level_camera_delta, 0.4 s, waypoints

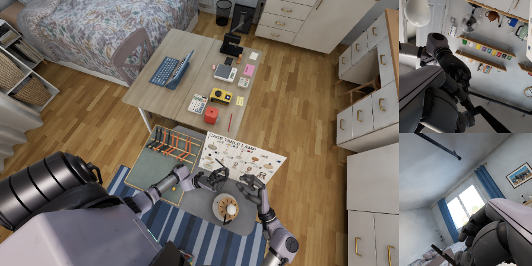R 170 641 52, -83 13 55, 44 -46 77, 15, tips 15 32 125, 22 61 125, 5 62 125, -11 40 66, -27 38 59. L 117 695 107, 52 -63 57, -68 9 73, 0, tips 14 -38 124, 21 -55 125, 5 -45 63, -12 -43 55, -28 -40 50. Base. Head 44 67. Camera 1008, 0 92 39, 100 0 0

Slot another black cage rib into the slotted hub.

R457502524491521488499t500500500i500500500m500499500r500500500l500500500 L500500500500500500500t508473487i498528485r500500500l500500500 B500500500
